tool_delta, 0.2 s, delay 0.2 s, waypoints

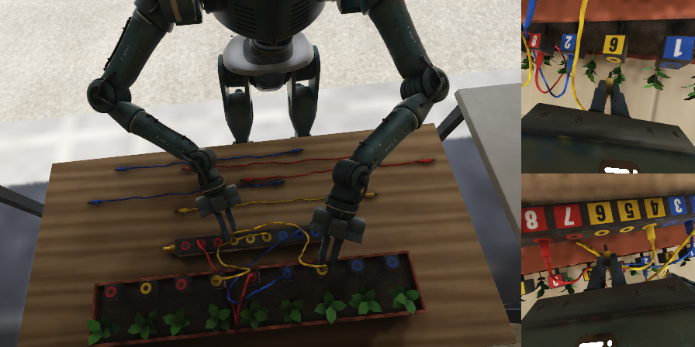R -112 812 178, 32 50 -80, 93 0 37, 11. L 117 722 88, -25 50 -83, 96 0 -29, 11. Base. Camera 1729, -4 92 40, 100 4 0

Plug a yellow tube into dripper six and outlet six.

R501500500500500500489 L517500508500500500489 B500500500
